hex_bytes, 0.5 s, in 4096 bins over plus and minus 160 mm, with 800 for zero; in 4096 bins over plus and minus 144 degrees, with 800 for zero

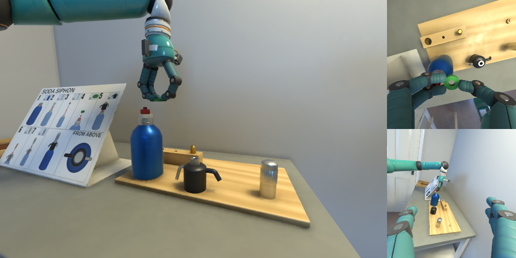R 366 -163 130, -75 7 66, 61 -33 72, 126, tips 0 -75 146, 12 74 147, -12 74 147. L -85 -11 399, 0 100 0, 79 0 -62, 19, tips 0 20 129, 12 -16 130, -12 -16 131. Base. Head 23 8. Camera 197, 0 15 99, 100 0 0

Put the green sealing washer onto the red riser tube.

800800800800800800000800800800800800800800800800736665836800800800F87800800800800800800800800800800800800800800
